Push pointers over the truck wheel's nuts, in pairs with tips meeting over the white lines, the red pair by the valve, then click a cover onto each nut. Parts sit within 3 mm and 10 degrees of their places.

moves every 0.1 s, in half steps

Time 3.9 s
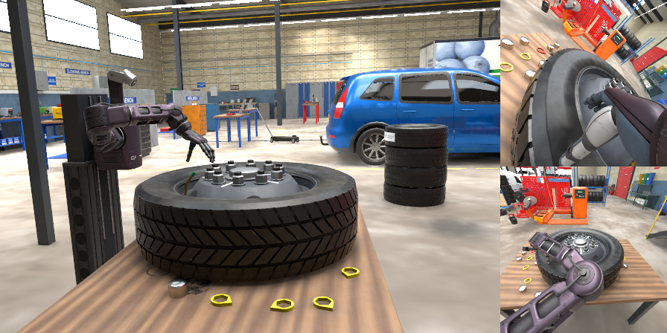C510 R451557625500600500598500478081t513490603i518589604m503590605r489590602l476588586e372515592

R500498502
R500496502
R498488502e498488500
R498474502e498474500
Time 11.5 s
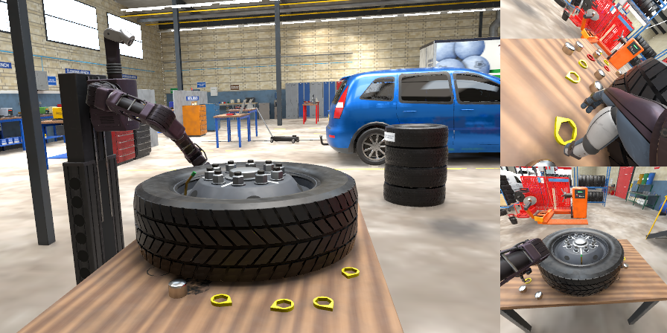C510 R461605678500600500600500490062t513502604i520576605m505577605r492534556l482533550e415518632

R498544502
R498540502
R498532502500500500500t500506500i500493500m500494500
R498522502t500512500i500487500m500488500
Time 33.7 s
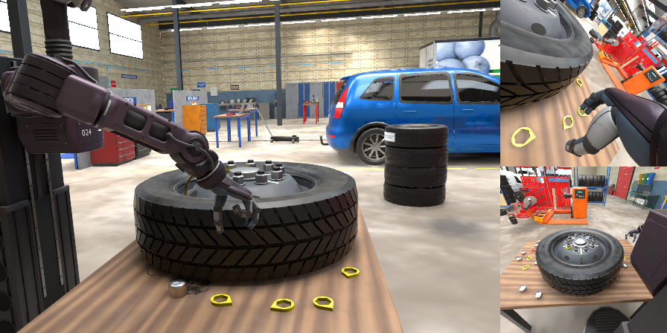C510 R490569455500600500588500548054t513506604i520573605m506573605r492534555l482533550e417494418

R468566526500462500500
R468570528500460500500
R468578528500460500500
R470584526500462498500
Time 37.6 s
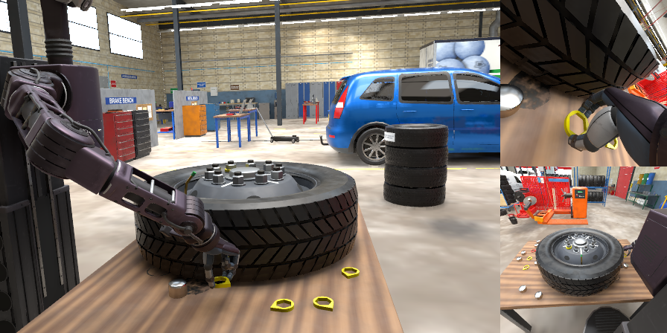C510 R480600463501600499559500581037t513514605i520563605m505564605r492534549l482534544e417518423

R486406498500496502500m500496499r500501499l500501499
R480406496500494502500
R478408494
R476410500500496500500
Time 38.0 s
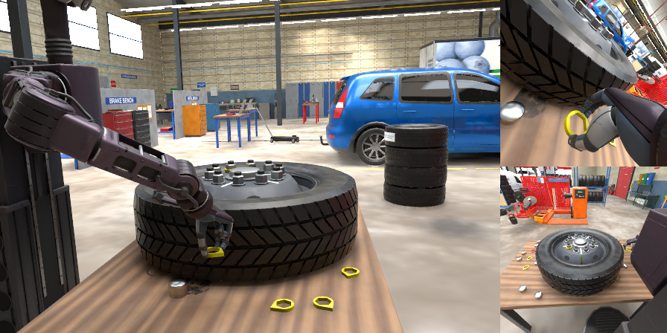C510 R477581462501600499557500582037t513514605i520563605m505564605r492535548l482535543e413506417

R476410508500494500500e476450480
R478414524500494502500
R482420542500494502500
R487430562
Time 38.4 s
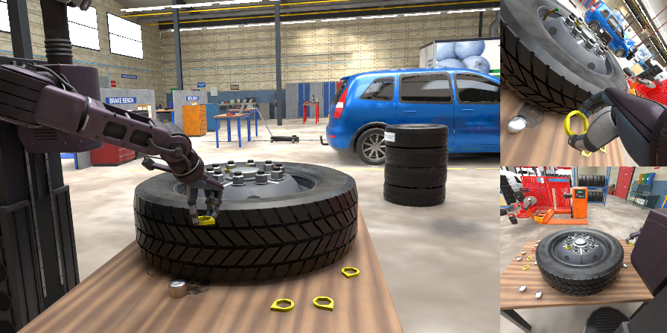C510 R472563466500600499554500584037t513514605i520563605m506564605r492535548l482535543e409496414

R493444574
R495452582500498500500e538468524
R497462588e542466528
R499468590500498500500
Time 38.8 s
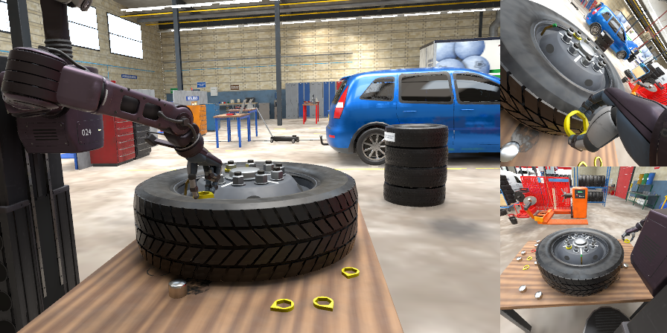C510 R471554482501600499553501585037t513514605i520563605m506564605r492535548l482535543e415489418

R499472592
R501474594502498500500
R501480594
R499482594
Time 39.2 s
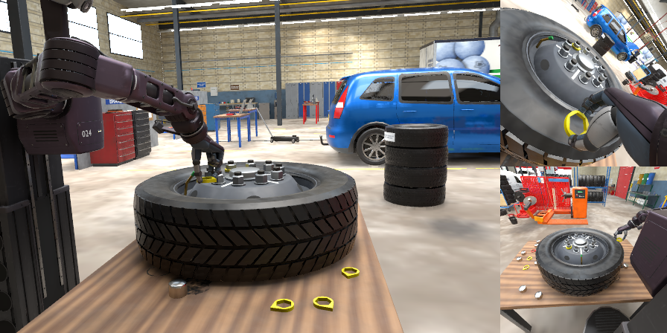C510 R471549500500600499552500586037t513514605i520563605m506564605r492535548l482535543e426486427

R499482592500498500500
R499484594e553484563
R501488596e551486568
R501494596e549494574
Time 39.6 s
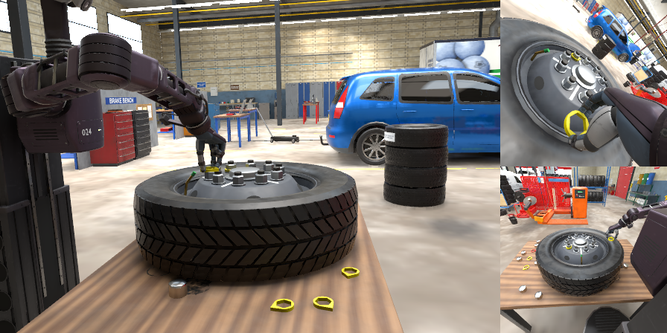C510 R471546519500600499551501586037t513514605i520563605m506564605r492535548l482535543e437482439

R501498596500498500500e545502576
R501498594e539504574
R499502594502498498500e535506578
R499506588502498498500
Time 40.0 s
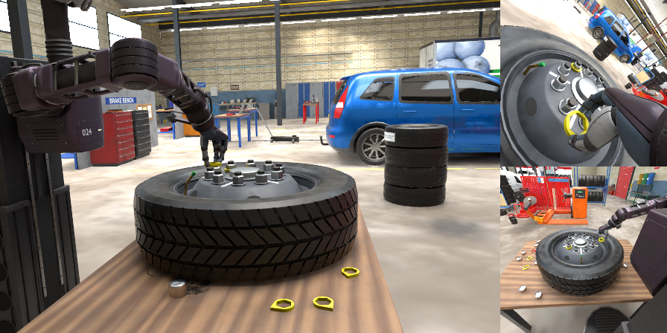C510 R472546538500600499550501587037t513514605i520563605m506564605r492535548l482535543e445483455

R501508574
R501510556
R500514536
R498514520
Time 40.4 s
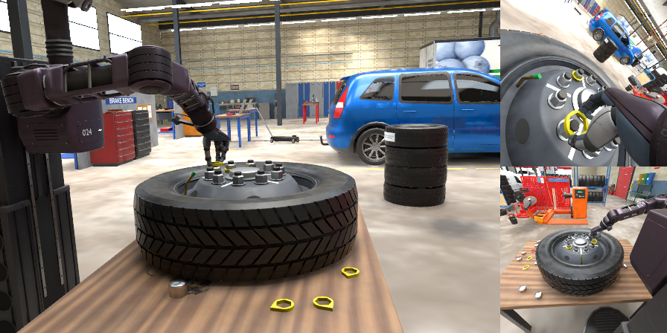C510 R472548550500600500549500587037t513514605i520563605m506564605r492535548l482535543e449486466

R498512508
R498508502500498498500
hold
hold
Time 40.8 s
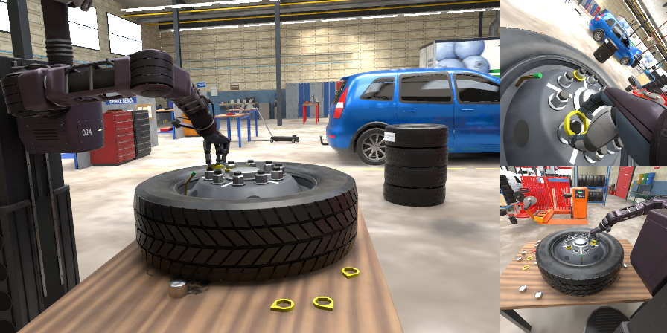C510 R472550551501600500549500587037t513514605i520563605m506564605r492535548l482535543e449487467

hold
hold
hold
R498500500
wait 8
R502500502t500510499i499494499
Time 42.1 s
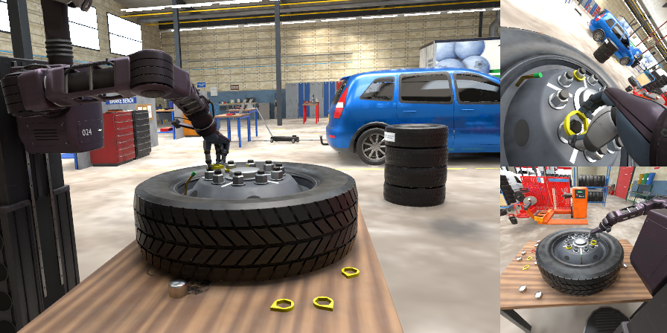C510 R472550550501600500549500587037t513514605i520563605m506564605r492535548l482535543e449487467

R508500502t500512498i499493499m500495499r500501499
R512508502t500513498
R510516502t501513498m500494499
R506518502500498500500
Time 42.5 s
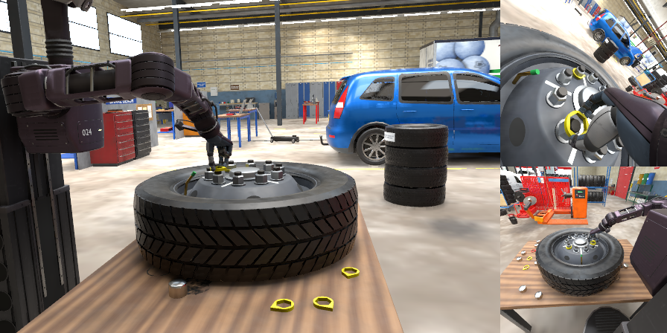C510 R474552551501600500549500587037t512514604i519563605m506564605r492536548l482535543e449488467

R502516502
R498518502
R498520502
R498520502
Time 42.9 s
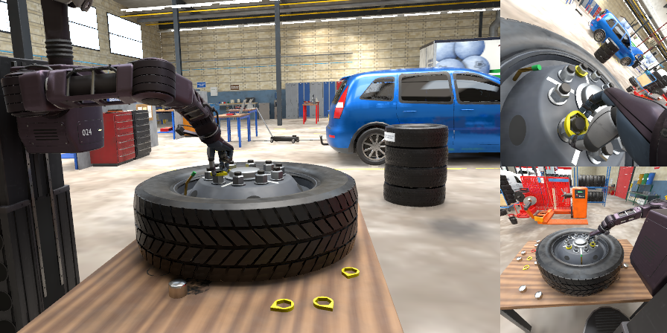C510 R475556551501600500548500588037t512514605i519563605m506563606r492536548l482535543e450491468

R498522500
R498524502
R498522502
R498516502e502506504
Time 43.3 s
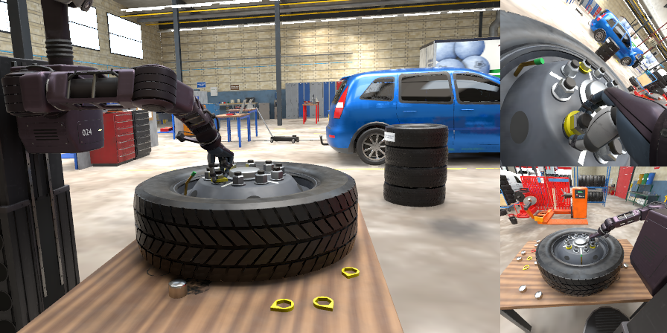C510 R475560551501600500548500588037t512514605i519563605m506563606r492536548l482535543e450494468

R498512502
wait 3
R498502502t501507499i500497499m500497499
R498500502t500501500i500500501m500500501
R498498502t500498500i500502500m500502500
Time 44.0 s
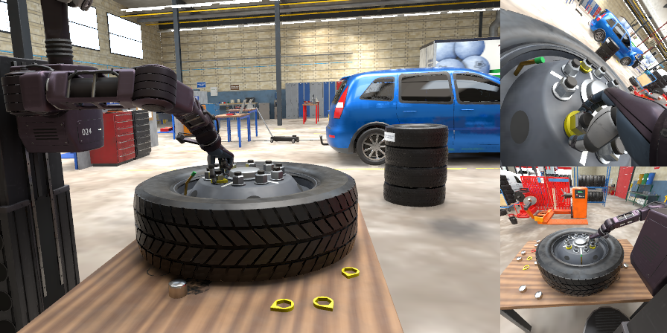C510 R475561551501600500548500588039t512513605i519564606m506564606r492536548l482535543e450494468

Rt500496500i500504500m500504500
Rt500494500i500507499m500507499r500500501l500500501
Ri500506500r500498503l500499503
Rt501498500r500499503
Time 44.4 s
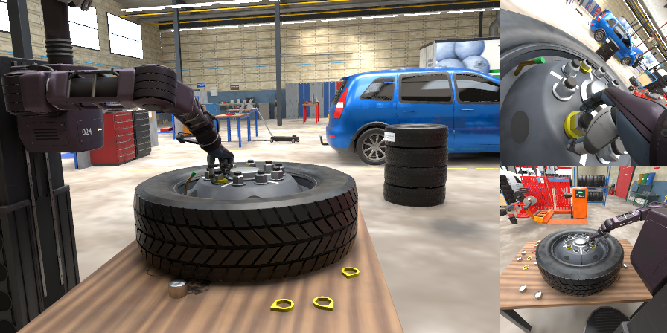C510 R475561551501600500548500588051t512507605i519570605m506571605r492535550l482534545e450494468

Rm500501500r500499505l501498503
Rr500499504l501498503
R500492500r500499504
R500478500
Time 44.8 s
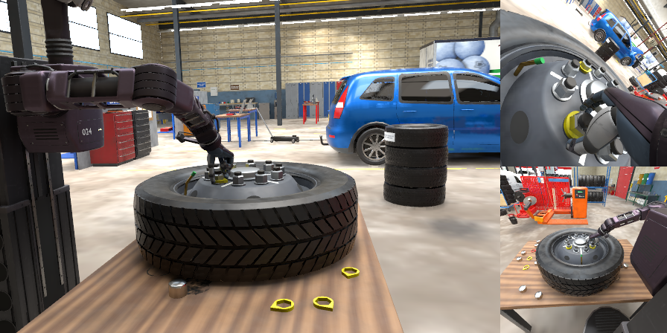C510 R475560551501600500548500588051t513508605i519571605m506571605r492534554l483532549e450494468

R498460496
R496446488l500501501
R496444464500502500500
R493450428e477458434
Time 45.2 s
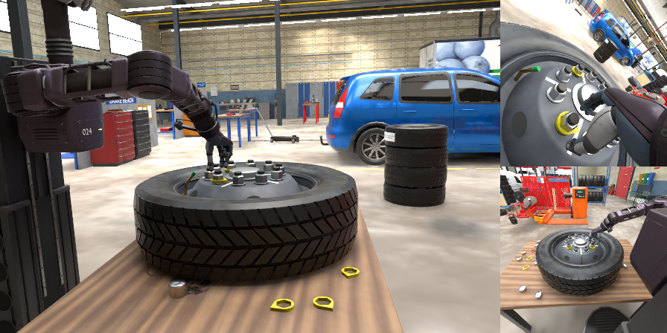C510 R474550546501600500549500587051t513508605i519571605m506571605r492534555l482533549e449488464

R491462402e465464410
R491470390500502502500e457474404
R489478388e449484403
R489480388498504502500e443486407
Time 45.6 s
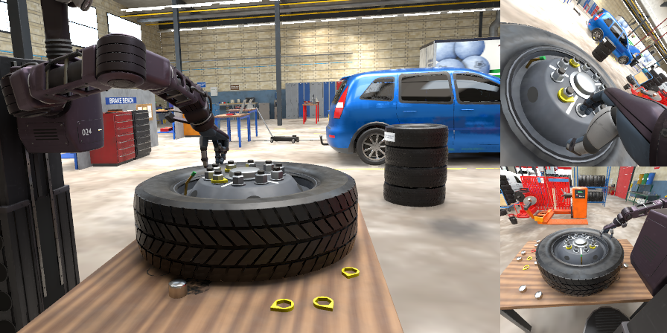C510 R473544523500600500550500587051t513508605i519571605m506571605r492534555l482533550e440482445

R489482390498506500500e437490413
R487482390498508500500e431494417
R485486390500510502500e425500421
R483488390500514502500e419502425
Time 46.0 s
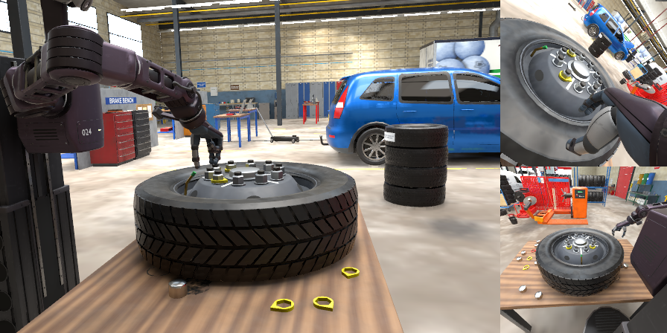C510 R470541501500600500555500583051t513508605i519571605m506571605r492534555l482533550e426481428

R483492392498520502500e415508429
R481492390498524500500e411510437
R479494392498528500500e407508445
R477498392500530500500e404510451
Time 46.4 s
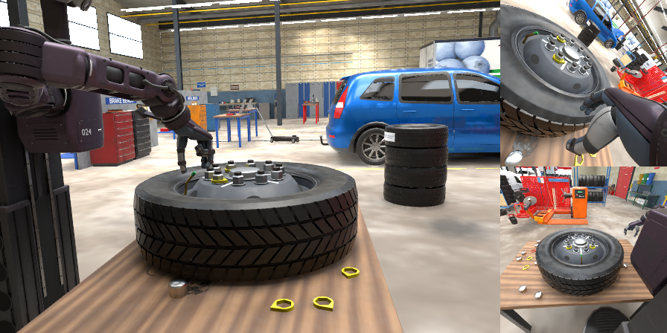C510 R466539478501600500569500572051t513508605i519571605m506571605r492534555l482533550e408482414

R477498392500532502500e406518459
R477498390498534502500
R477500390498536502500
R477500394498536500500
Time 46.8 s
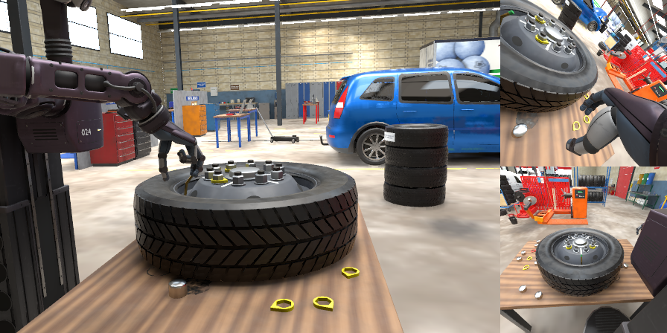C510 R462539455500600500584500554051t513508605i519571605m506571605r492534555l482533550e390487407

R479500392498536500500
R479498392498534500500
R481500390498534500500
R481500392500536500500
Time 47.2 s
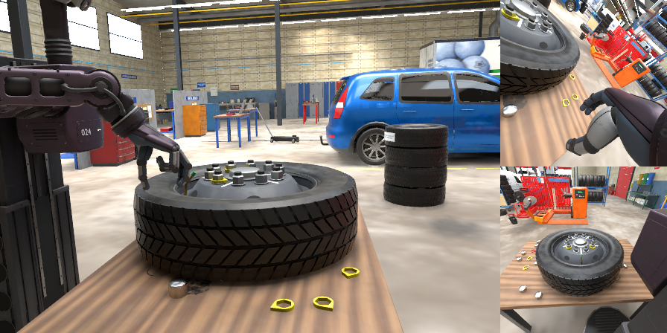C510 R458539433500600500595500532051t513508605i519571605m506571605r492534555l482533550e374492405

R481500390500536500500
R481502392498534502500
R483504400498532502500
R487508416498528500500
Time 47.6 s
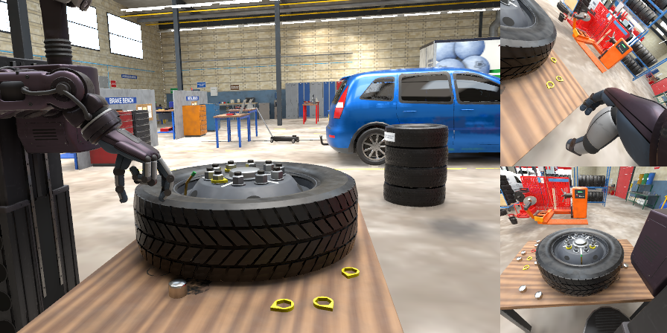C510 R454540411499600500600501509051t513508605i519571605m506571605r492534555l482533550e366495406

R491510438498522500500
R494512460498514500500
R496512476498508500500
R498510492
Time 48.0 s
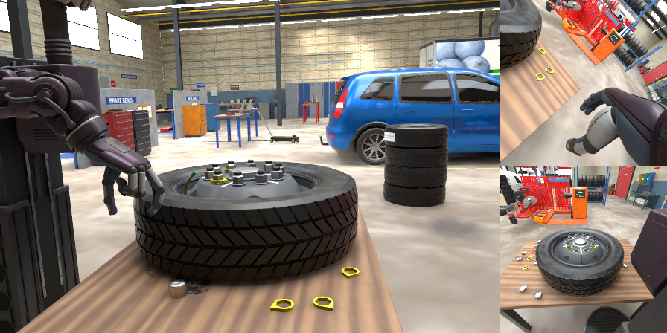C510 R453542403500600500600500500051t513508605i519571605m506571605r492534555l482533550e363496406

R500506500
R502504504500500500500
hold
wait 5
R502498504
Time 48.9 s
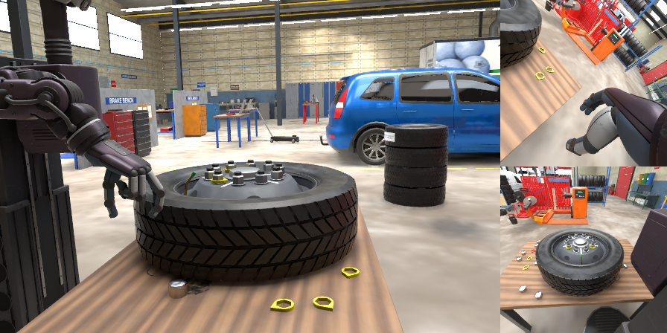C510 R453543403500600500600500500051t513508605i519571605m506571605r492534555l482533550e364496406

hold
hold
hold
B499498501
B496495506
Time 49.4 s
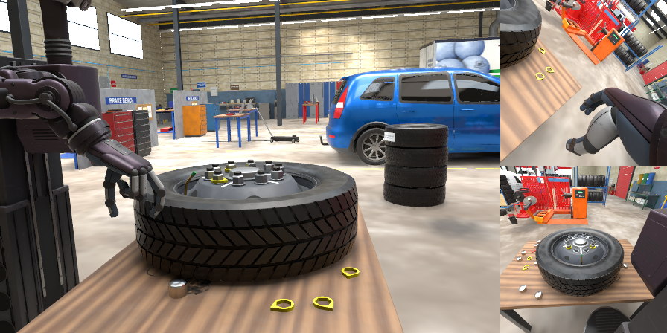C510 R453543403500600500600500500051t513508605i519571605m506571605r492534555l482533550e364496406

B491490513
B485485521
B480480527
B476475533
